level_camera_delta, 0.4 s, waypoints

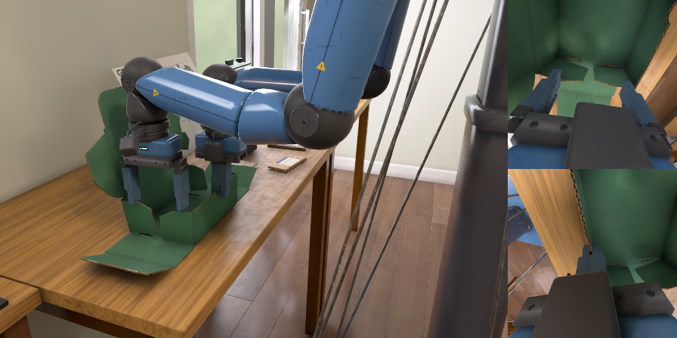R -66 374 846, -1 100 0, -94 0 35, 2. L -180 351 750, 3 100 -1, 94 -3 -35, 94. Base. Camera 439, 0 36 93, 100 0 0

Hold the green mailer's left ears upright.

R499510500500501499498 L502518498501500503474 B500500500
